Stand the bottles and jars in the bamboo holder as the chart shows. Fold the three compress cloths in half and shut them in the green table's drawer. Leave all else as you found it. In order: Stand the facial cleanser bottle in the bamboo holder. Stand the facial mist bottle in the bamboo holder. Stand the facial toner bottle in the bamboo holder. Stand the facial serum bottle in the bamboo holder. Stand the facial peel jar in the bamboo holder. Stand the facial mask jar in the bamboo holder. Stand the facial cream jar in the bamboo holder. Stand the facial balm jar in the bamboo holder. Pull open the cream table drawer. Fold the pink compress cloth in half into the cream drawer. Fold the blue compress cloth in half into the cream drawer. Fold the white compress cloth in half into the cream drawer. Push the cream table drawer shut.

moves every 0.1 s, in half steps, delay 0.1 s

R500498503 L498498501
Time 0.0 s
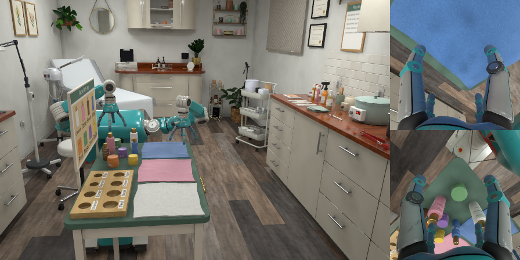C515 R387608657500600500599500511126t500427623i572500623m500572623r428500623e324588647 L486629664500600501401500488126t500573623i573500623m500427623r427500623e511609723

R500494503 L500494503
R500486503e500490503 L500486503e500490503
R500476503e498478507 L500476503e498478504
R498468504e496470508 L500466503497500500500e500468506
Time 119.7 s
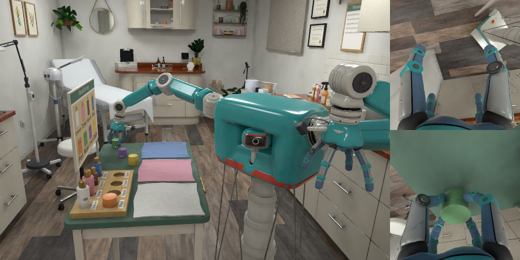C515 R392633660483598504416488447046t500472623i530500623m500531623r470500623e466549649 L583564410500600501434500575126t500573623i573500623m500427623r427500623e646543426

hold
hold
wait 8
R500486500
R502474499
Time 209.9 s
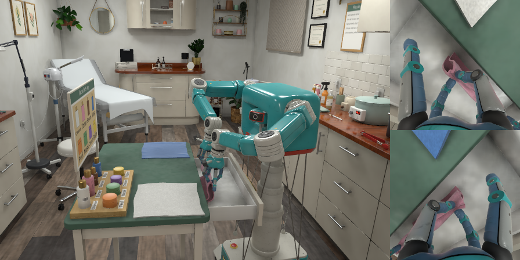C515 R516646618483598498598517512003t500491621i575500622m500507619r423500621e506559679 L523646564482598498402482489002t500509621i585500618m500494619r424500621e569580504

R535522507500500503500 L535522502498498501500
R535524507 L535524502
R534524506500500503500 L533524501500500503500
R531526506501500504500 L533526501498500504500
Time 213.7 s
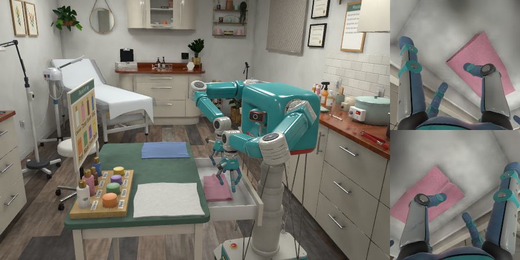C515 R535643620499600500599501513046t500470623i596500609m500530623r405500610e506558680 L542644566500600499401499487046t500530623i589500614m500470623r404500608e572578501

R487442497 L486442499
R487456497 L486454499
R486466499 L487466500
R489474499 L489474499
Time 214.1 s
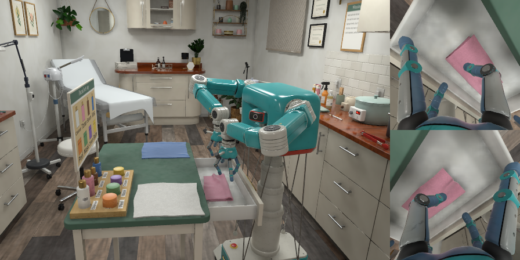C515 R532633620499600500599501513046t500470623i596500609m500530623r405500610e506553682 L539634566500600499401500487046t500530623i589500614m500470623r404500608e571573501

R494484500 L494484500
hold
hold
hold
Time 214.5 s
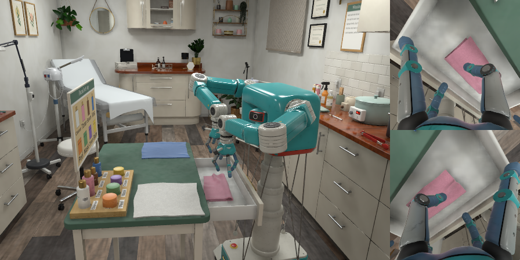C515 R530630620499600500599501513046t500470623i596500609m500530623r405500610e506551683 L538631566500600499401500487046t500530623i589500614m500470623r404500608e570571501

hold
B500500496
B500500483
B500500464
R501498502500502500500 L500498503500502500500 B500499449
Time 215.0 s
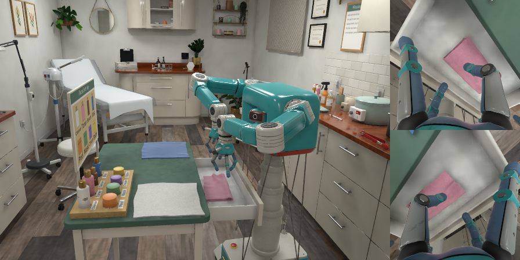C515 R530630623499600500600501508046t500470623i596500609m500530623r405500610e508551687 L534631569500600499400500492046t500530623i589500614m500470623r404500608e564571503

R500498503 B500498441
B500496437
B500494440
B500492452
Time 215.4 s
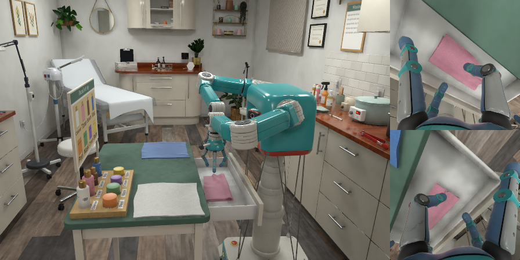C515 R529630634499600500600501492046t500470623i596500609m500530623r405500610e516551699 L525631580500600499400500508046t500530623i589500614m500470623r404500608e547571509

B500490467
B500488484
L503496497
R503496497
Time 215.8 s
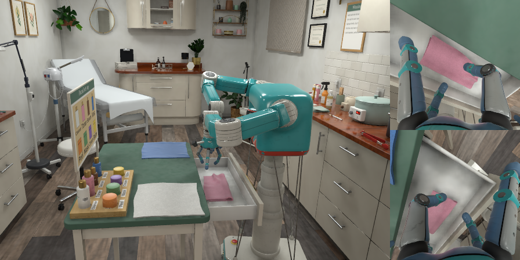C515 R529630640499600500599501484046t500470623i596500609m500530623r405500610e523551707 L520631586500600499401500516046t500530623i589500614m500470623r404500608e534571515

hold
hold
hold
hold
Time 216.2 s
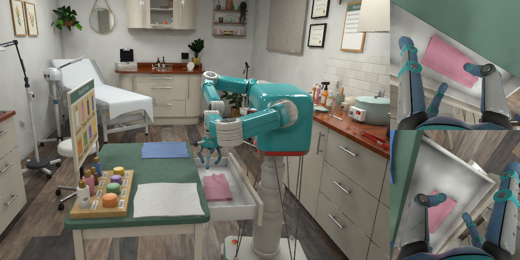C515 R529630639499600500599501484046t500470623i596500609m500530623r405500610e523551707 L521631585500600499401500516046t500530623i589500614m500470623r404500608e535571515

hold
hold
R493498504 L494496505 B500500500
R482496510500498500500 L486496512500498500500
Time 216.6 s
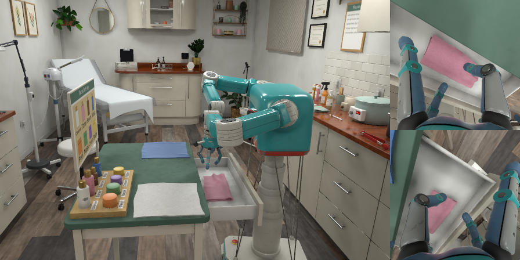C515 R529630639499600500599501484046t500470623i596500609m500530623r405500610e523551707 L521631586500600499401500516046t500530623i589500614m500470623r404500608e535571515

R470494520500496500500 L477494519500496500500
R454494526500492500500 L462494526500492500500
R435494534500490500500 L449492535500490500500
R426494539500490500500 L444490542500490500500
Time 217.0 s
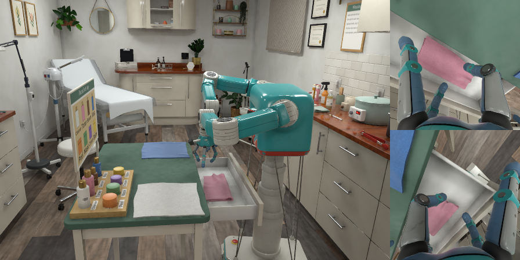C515 R521629644500600500599500488046t500470623i596500609m500530623r405500610e524551711 L514630590500600499401500512046t500530623i589500614m500470623r404500608e532572519

R423492541500490500500 L441490544501490502500
R421492543500490500500 L436492546501490502500
R421492543500490500500e504502520 L436492546500488500500
R421492543500488500500e504500517 L438490547500488500500
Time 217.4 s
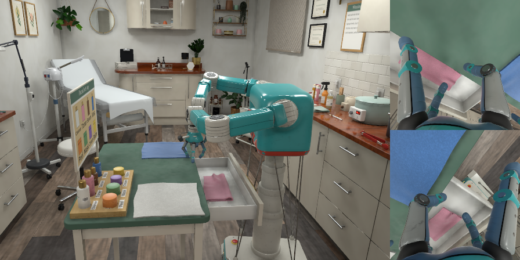C515 R504628653500600500600500495046t500470623i596500609m500530623r405500610e525553718 L500629600500600499400500504046t500530623i589500614m500470623r404500608e525572530

R419490544500488503500 L438490544501490502500
R421492543500490503500 L438490544501490502500
R421494543500490500500 L438492544501488502500
R421492543500488500500 L438492547501490502500
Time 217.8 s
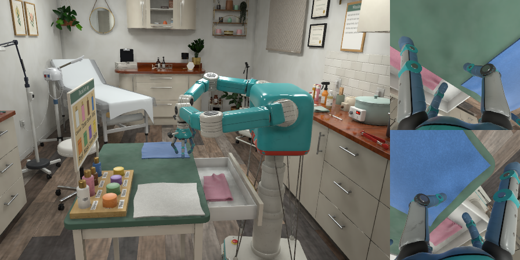C515 R487627663500600500600500503046t500470623i596500609m500530623r405500610e525554721 L487628610500600500400500496046t500530623i589500614m500470623r404500608e520572543

R424496543500490500500 L441496544501490502500
R424500543501490502500 L442502543501492502500
R427514540501492502500 L444514542500494500500
R433526538 L447526539500496500500
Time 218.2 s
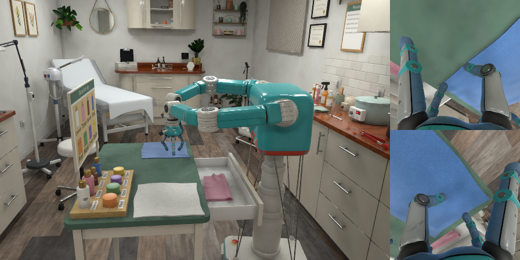C515 R470627672500600500599500511046t500470623i596500609m500530623r405500610e524559718 L474628619500600500401500489046t500530623i589500614m500470623r404500608e518571559

R443534532 L456532532
R458534525 L468532524
R473524515 L479524515
R482514510 L486514509
